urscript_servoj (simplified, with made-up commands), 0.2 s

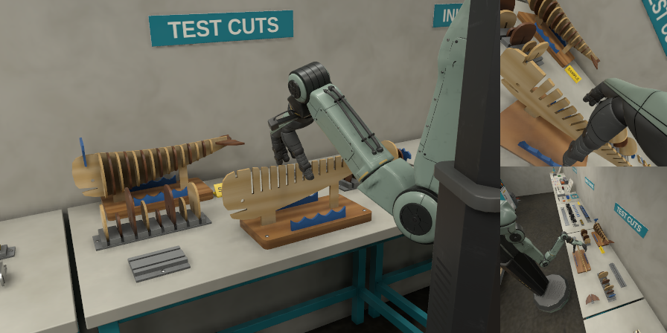R joints -43 4 129 -22 -97 2, 466 256 967, 14 -21 -97, 90 44 4, 114, tips 20 -12 148, 27 121 150, 5 123 151, -16 114 148. Torso joints 669. Base. Camera -574 341 1307, 95 2 -31, 1 -100 -5
servoj([-0.7483, 0.0764, 2.2578, -0.3850, -1.6939, 0.0373])
rq_move(2)
set_thumb([0.020, -0.012, 0.148])
set_index([0.027, 0.121, 0.150])
set_middle([0.005, 0.123, 0.151])
set_ring([-0.016, 0.114, 0.148])
set_torso([0.669])
set_base([0.000, 0.000, 0.0000])

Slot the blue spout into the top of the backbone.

rq_move(0)
set_thumb([0.020, -0.013, 0.148])
set_index([0.028, 0.125, 0.150])
set_middle([0.005, 0.125, 0.150])
set_ring([-0.016, 0.126, 0.146])
set_base([0.000, 0.000, 0.0001])
